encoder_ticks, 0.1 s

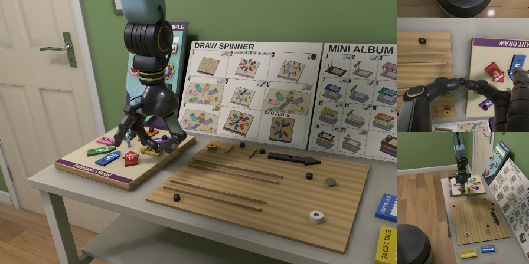R joints 23 68 6 106 -14 7 -85, 615 -152 81, 2 7 -100, 20 98 7, 8, tips 0 -18 158, 30 112 167, 0 13 160, -30 111 168. Torso joints 817. Camera -135 -589 495, 84 36 -40, 36 -93 -8
2304,2816,2118,3253,1893,2129,1078,8,0,-18,158,30,112,167,0,13,160,-30,111,168,817

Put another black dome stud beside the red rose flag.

2236,2821,2112,3262,1914,2111,1122,0,0,-16,157,30,112,167,0,9,159,-30,110,168,817
